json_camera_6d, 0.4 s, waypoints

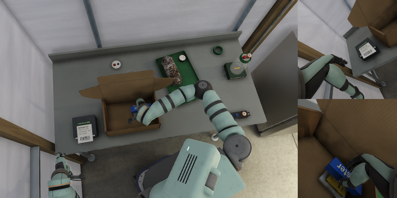R -48 49 1265, -3 35 94, -18 -93 34, 26, tips 13 21 104, 18 59 105, 3 59 105. L -362 293 1034, -3 34 94, 47 83 -29, 81, tips 13 10 103, 18 -89 104, 3 -89 105. Base. Camera 1283, 4 -35 -94
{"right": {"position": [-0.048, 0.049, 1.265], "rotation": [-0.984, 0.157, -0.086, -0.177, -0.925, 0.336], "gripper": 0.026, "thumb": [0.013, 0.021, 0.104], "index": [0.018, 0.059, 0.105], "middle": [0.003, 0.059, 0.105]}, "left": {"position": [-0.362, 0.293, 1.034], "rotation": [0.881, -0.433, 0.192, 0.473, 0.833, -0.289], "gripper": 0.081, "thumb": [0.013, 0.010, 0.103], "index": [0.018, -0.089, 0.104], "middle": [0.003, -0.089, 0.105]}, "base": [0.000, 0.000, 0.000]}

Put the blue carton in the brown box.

{"right": {"position": [-0.047, 0.056, 1.286], "rotation": [-0.984, 0.156, -0.088, -0.177, -0.926, 0.334], "gripper": 0.011, "thumb": [0.014, 0.031, 0.102], "index": [0.017, 0.052, 0.103], "middle": [0.003, 0.057, 0.104]}, "left": {"position": [-0.361, 0.293, 1.033], "rotation": [0.880, -0.433, 0.193, 0.473, 0.833, -0.287], "gripper": 0.081, "thumb": [0.013, 0.010, 0.103], "index": [0.018, -0.089, 0.104], "middle": [0.003, -0.089, 0.105]}, "base": [0.000, 0.000, 0.001]}
